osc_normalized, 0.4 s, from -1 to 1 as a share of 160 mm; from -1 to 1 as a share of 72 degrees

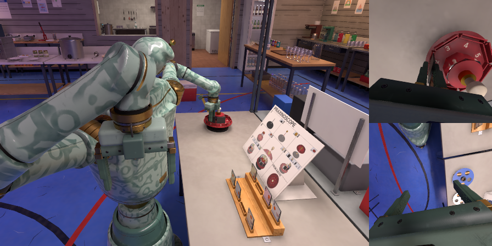R 322 -374 420, 2 0 -100, 85 53 1, 110. L 160 634 92, 0 0 -100, 28 96 0, 14. Base. Camera 545 -661 715, -37 82 -44, 91 41 0

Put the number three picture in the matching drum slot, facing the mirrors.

[0.000, 0.000, 0.000, 0.000, 0.000, 0.000, -1.00, 0.006, -0.005, 0.205, 0.000, 0.000, 0.000, 0.47, 0.000, 0.000, 0.000]
